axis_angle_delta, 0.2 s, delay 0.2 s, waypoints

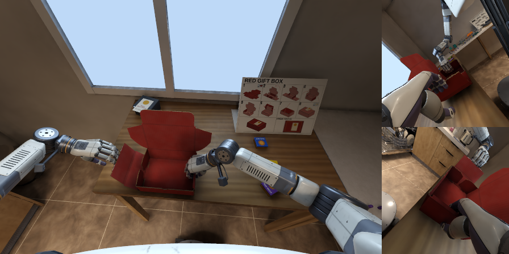R 412 -25 29, 0 -1 -100, 6 100 -1, 4, tips 16 46 122, 21 65 124, 4 65 124, -12 65 120, -27 77 110. L 436 342 114, -1 -44 -90, 4 89 -44, 47, tips 15 -16 124, 21 -78 125, 4 -77 125, -12 -80 121, -28 -82 109. Base. Head 0 50. Camera 126 0 709, 64 0 -76, 0 -100 0

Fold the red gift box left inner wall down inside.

right position: 0.0 0.2 0.0; rotation: 0.99 0.11 0.13 0.2; gripper: 0.0; thumb: 0.0 1.6 -0.7; index: 0.0 -1.2 -0.4; middle: 0.0 -0.6 -0.2; ring: 0.0 -0.3 -0.1; little: 0.0 -0.1 0.0
left position: -0.5 -6.9 0.5; rotation: 0.55 0.84 -0.04 0.3; gripper: 5.1; thumb: 0.0 0.2 0.0; index: -0.1 -0.1 0.0; middle: 0.0 -0.5 0.1; ring: 0.0 0.0 0.0; little: 0.0 0.0 0.0
base: 0.0 0.0 0.0
